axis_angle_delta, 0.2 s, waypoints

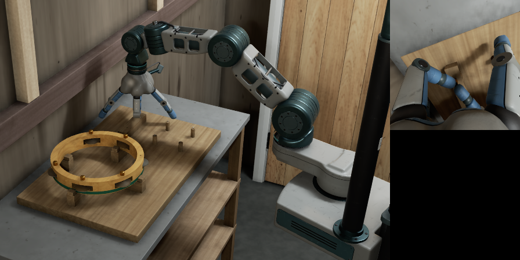R 699 158 902, 0 0 -100, -68 73 0, 4, tips 0 -12 127, 111 0 148, 0 11 127, -111 0 148. Camera -557 1405 1928, 54 -66 -52, -76 -65 4

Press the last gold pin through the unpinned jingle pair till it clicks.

position: -0.6 0.6 3.6; rotation: -0.96 0.27 -0.07 0.4; gripper: 0.0; thumb: 0.0 0.2 -0.1; index: -0.7 0.0 0.4; middle: 0.0 -0.2 -0.1; ring: 0.7 0.0 0.4
